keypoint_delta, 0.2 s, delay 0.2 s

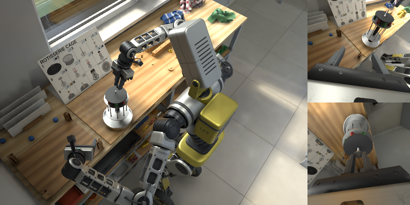R -110 970 790, -23 95 -20, 65 0 -76, 23. L -239 1024 507, -1 57 82, 100 0 0, 80. Base. Camera 1276, 5 81 58, 100 -7 0

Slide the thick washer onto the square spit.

R488501490515501483485501518 L500500500 B500500500
